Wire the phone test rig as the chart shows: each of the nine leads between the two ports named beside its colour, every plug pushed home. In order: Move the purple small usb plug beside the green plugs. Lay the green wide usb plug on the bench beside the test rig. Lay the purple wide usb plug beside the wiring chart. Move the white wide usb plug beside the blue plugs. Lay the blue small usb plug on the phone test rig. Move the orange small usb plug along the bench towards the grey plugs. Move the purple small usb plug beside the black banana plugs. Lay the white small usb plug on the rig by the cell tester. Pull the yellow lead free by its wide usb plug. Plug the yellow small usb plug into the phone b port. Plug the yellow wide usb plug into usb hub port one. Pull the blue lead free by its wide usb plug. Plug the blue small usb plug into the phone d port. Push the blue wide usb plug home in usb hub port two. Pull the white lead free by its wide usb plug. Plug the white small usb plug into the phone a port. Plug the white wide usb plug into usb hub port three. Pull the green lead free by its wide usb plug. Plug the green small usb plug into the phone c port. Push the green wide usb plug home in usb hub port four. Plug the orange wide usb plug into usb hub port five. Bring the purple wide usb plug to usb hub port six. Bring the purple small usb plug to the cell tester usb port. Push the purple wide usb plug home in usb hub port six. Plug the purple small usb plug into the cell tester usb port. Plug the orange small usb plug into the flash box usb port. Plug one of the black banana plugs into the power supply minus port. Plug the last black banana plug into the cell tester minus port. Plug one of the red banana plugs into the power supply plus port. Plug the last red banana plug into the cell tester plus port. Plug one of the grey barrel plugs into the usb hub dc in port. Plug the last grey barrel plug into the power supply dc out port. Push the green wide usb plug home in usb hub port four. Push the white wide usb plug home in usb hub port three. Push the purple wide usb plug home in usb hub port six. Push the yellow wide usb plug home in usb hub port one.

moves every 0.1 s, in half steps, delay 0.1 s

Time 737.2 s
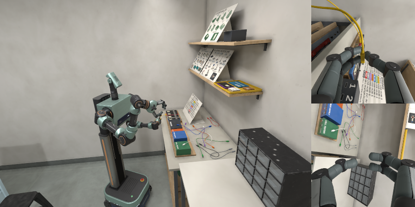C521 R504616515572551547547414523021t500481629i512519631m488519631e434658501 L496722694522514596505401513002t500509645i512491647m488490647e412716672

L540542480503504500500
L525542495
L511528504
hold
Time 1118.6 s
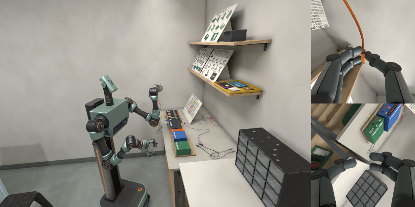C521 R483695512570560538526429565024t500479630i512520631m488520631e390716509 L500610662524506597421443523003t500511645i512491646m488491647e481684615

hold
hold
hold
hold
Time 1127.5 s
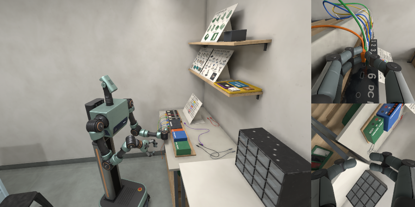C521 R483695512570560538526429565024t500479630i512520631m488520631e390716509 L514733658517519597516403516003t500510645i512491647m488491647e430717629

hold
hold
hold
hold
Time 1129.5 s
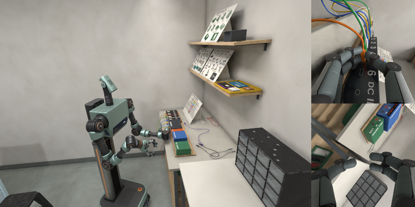C521 R483695512570560538526429565024t500479630i512520631m488520631e390716509 L516733657517518597516403515002t500510645i512491646m488491647e432716628

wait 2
L501498502t500484492i500513494m500513494
L498498501t500493496i500505497m500506497
L498498501494500499500t500503499i500497499m500497499
L498496501492502499500t500506501i500494500m500494500
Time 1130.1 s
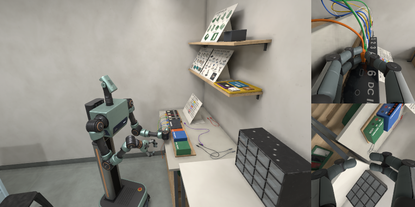C521 R483695512570560538526429565024t500479630i512520631m488520631e390716509 L516733658517518597516403515003t500510645i512491646m488490647e432716628

L497496503493506495500t500506501i500494501m500494500
L493498504498512491500i500495501
L491498505499514490500t500502500i500498500m500496500
L492498506499514490500i500501500m500498501
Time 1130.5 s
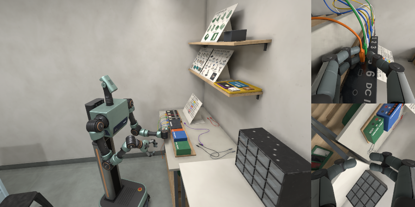C521 R483695512570560538526429565024t500479630i512520631m488520631e390716509 L516733658522521595514403519015t500516645i512484647m488485646e429717630

L495498504499510493500i500501500m500500501
Lt500499500m500501500
hold
hold
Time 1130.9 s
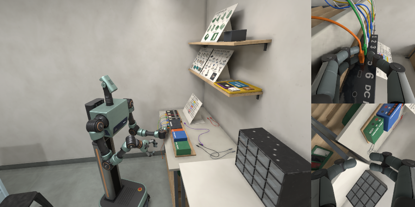C521 R483695512570560538526429565024t500479630i512520631m488520631e390716509 L516733659530521593510402518016t500517645i512484647m488483647e424717632

L497498503503506500500t500496500i500505500m500505500
L495500504504512499500t500496500
L495498504506510501500t500495500i500506500m500505500
L497498503507504502500t500495500i500506499m500501499
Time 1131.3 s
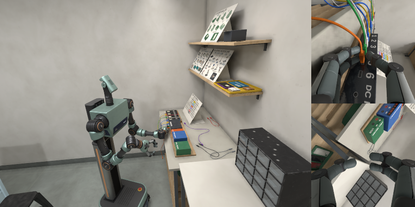C521 R483695512570560538526429565024t500479630i512520631m488520631e390716509 L516733659533519592511402516010t500513645i512487647m488487647e422717633

Lt500496500i500506499
Lt500497499i500503499m500504499
Lt500490495i500509496m500509497
Lt500483492i500514494m500515495
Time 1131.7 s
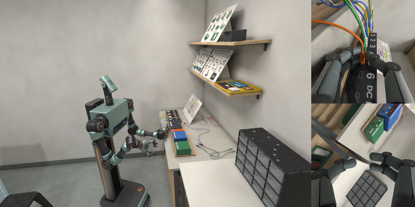C521 R483695512570560538526429565024t500479630i512520631m488520631e390716509 L515733659535517592512402513005t500511646i512490647m488488646e421717634

L502498499500494500500t500481490i500516493m500516494
L502496496500488500500
L502496496500490500500
L502498499
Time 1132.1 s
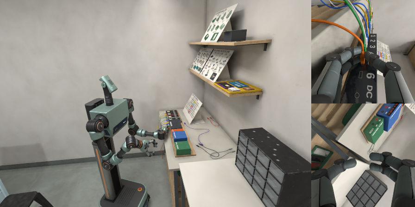C521 R483695512570560538526429565024t500479630i512520631m488520631e390716509 L515733659531517594512402514002t500509645i512491646m488489646e423717632

hold
L501498502500500500500
hold
L506498501502502499500
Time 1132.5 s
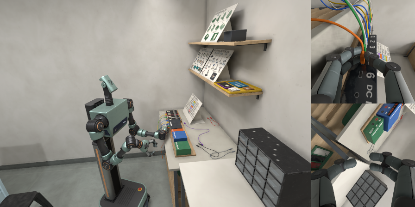C521 R483695512570560538526429565024t500479630i512520631m488520631e390716509 L515733659529517594512402514002t500509645i512491646m488489647e424717631

L511498501
L516498500500502497500
L517498502497502497500
L518500500502502499500
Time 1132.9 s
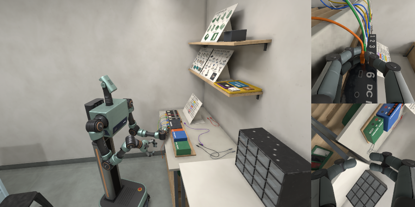C521 R483695512570560538526428565024t500479630i512520631m488520631e390716509 L516733659529516594511401513002t500509645i512491646m488489647e425717631

L518500500507502499500
L514500501504502499500
L514498501497502497500
L515498503496502498500
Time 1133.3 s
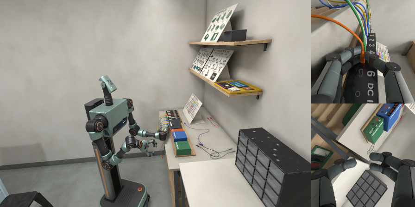C521 R483695511570560538526428565024t500479630i512520631m488520631e390716509 L517733658530514594512401511002t500509645i512491646m488490647e426717631

hold
hold
hold
L508498501500502497500
L503498500502504496500
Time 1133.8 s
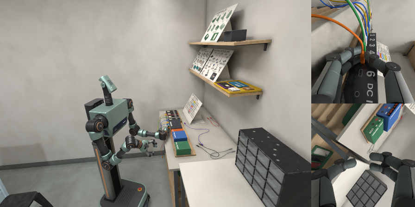C521 R483695511570560538526428565024t500479630i512520631m488520631e390716509 L517733659530515594512401512002t500509645i512491646m488489647e426717631

L497498500
L493498501
hold
L494498499500500500500
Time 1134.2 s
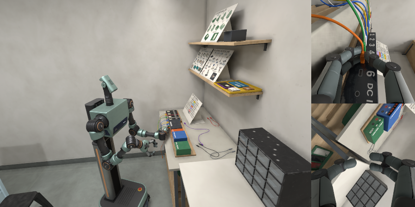C521 R483695512570560538526429565024t500479630i512520631m488520631e390716509 L517733658532514594511401511002t500509645i512491646m488489647e424717631

hold
hold
L497498500t500483491m500515493
R496496501 L499496498t500489494i500509495m500510495
L496494495490500501500t500500498i500499498m500501498
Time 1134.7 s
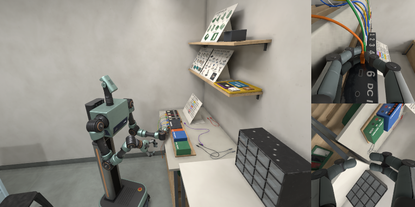C521 R483695512570560538526429565024t500479630i512520631m488520631e390716509 L517733659532514594511401511002t500509645i512491646m488489647e424717632

R497496503 L495492491479502499500t500508501i500493500m500495500
R497498503502498499500 L490488485467500498500t500509501i500492501m500494500
R496496501 L489482478465500498500t500508501i500493501m500495500
L487472475466500500500t500503500i500497500
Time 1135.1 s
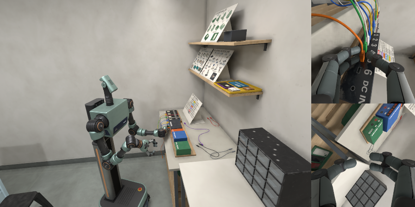C521 R483695512570560539525428565024t500479630i512520631m488520631e390716509 L516732656532530590511405528015t500517645i512485646m488484647e423717632

R498498501 L484462474472500500500i500499500m500499500
R498498504 L482444484482500500500
L479432497492500496500m500501500
R497496503 L485438510493496485500
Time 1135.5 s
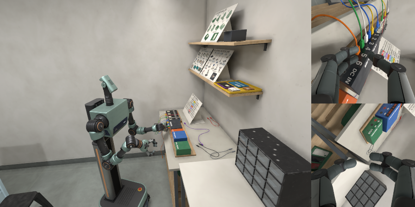C521 R483695512570560539525428565024t500479630i512520631m488520631e390716509 L513723652532545583511411544019t500518645i512483647m488482647e423717633

L494450518488490473500
R497496503502498499500 L502458522485488466500
L507464520482490466500
R497498503 L513470518482490466500
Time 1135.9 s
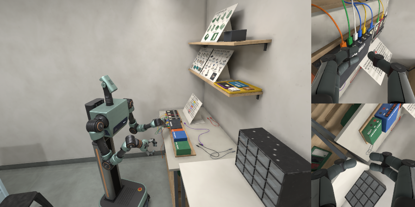C521 R483694513570559540525428564024t500479630i512520631m488520631e390716509 L512713655536546581491415552018t500518645i512483647m488483647e425716639

R497496503 L518474519482490468500
R497496503 L524480519480490470500
L528484521480488470500
R497498503 L532490526479486471500
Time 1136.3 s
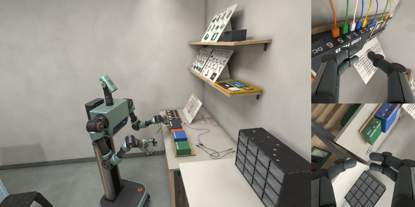C521 R483694513570559540524427564024t500479630i512520631m488520631e390716509 L517709659541548577469428562018t500518645i512483647m488483646e430713651

R496496501502498499500 L534494529477482472500
R496496501 L535498533477480475500
L535500536478478477500
R498498501 L532500538478476480500
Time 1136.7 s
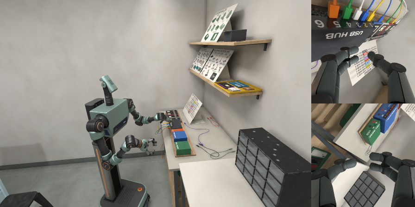C521 R482694514570559541524427564024t500479630i512520631m488520631e390716508 L524708665541552575448446566018t500518645i512483647m488483647e438706663

R497496503 L529500541478474480500
L527502542479474481500
R496496501 L522502542480474483500
L518500540479472484500
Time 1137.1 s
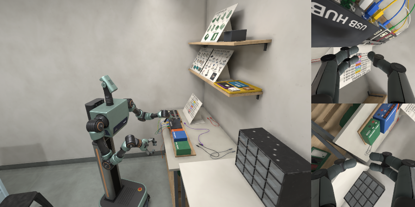C521 R482693514570559541524427564024t500479630i512520631m488520631e390716509 L531709674535558574429465561018t500518645i512483647m488483647e445697672

R496498501503498500500 L515498540480470485500
R497498503 L511498538480470485500
L508496535482470484500
R496496501 L505496535483470486500
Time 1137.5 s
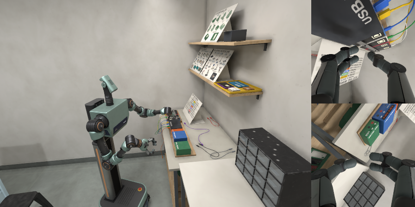C521 R482693515569558543523426563024t500479630i512520631m488520631e390716509 L534710683526565571414482548018t500518645i512483647m488483646e450690678

R496496501 L504496533481470487500
L502496530481470487500
R497496500 L500496526481470487500
R497496500500498500500 L499494524481468487500
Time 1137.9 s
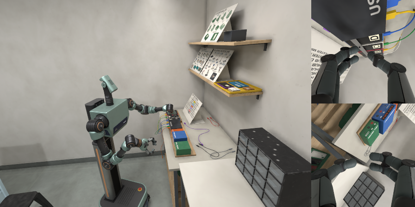C521 R482693515569558543523426563024t500479630i512520631m488520631e390716509 L535710689517572567404496529018t500518645i512483647m488483647e453683682

R496496501 L498492523483466486500
L495494519483468488500
R496498501502500499500 L496494517483468488500
L496494514483468488500
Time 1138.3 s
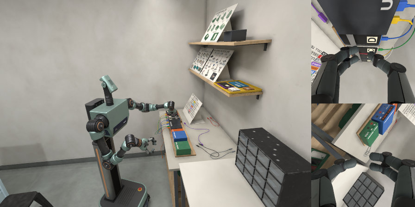C521 R482692515569558543523426564024t500479630i512520631m488520631e391716509 L535709694508580560400507505018t500518645i512483647m488483647e456677684

R496498501 L495494509483468488500
R496496501 L494494505483468488500
R497496500502498499500 L493496504481468490500
R497496500 L492496499481468490500
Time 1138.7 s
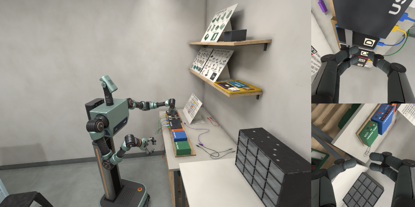C521 R481692516569558544522426563024t500479630i512520631m488520631e390716510 L534709696502586550403514480018t500518645i512483647m488483647e457673686

R497498500 L492494496482468491500
R496498501 L491494492481468493500
R496498501 L491494486481466493500
R496496501 L490494482481466493500
